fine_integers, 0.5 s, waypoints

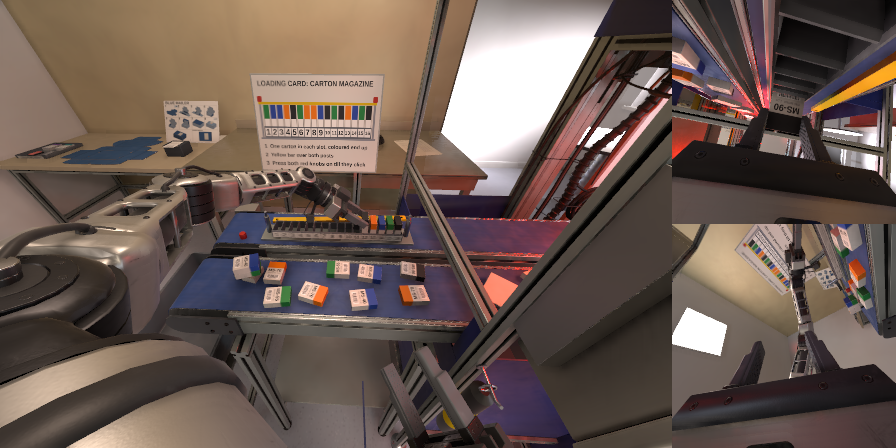R 252 43 1054, 47 84 26, -24 40 -88, 57. L 595 304 970, 45 -69 -57, 84 55 -1, 43. Base. Head 36 38. Camera 110 51 1372, 64 46 -61, 59 -81 0
25239,4339,105449,-11735,5866,-756,5703,59474,30433,97040,10623,19689,-5615,4304,0,0,0,6280,6622

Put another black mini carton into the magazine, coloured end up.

25232,4340,105450,-11734,5863,-757,5703,59493,30449,95662,10623,19701,-5600,3827,-20,1,-1,6263,6622
